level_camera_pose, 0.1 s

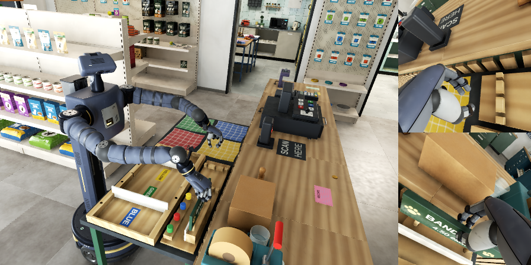R 51 762 808, 0 100 0, 94 0 -34, 5, tips 17 36 124, 29 57 125, 6 57 125, -9 40 59, -21 40 53. L 130 781 1260, 0 100 0, -98 0 -21, 24, tips 15 -27 124, 24 -66 125, 6 -67 125, -10 -40 66, -21 -39 59. Base. Camera 929, 3 49 87, 100 -5 0
R513690452500600500594500466005t500500500i500500500m500500500r500500500l500500500 L533695565500600500402500479024t500500500i500500500m500500500r500500500l500500500 B500500500

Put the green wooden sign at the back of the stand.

R513690452500600500594500466000t504538479i492482492m499481489r500500499l500501499
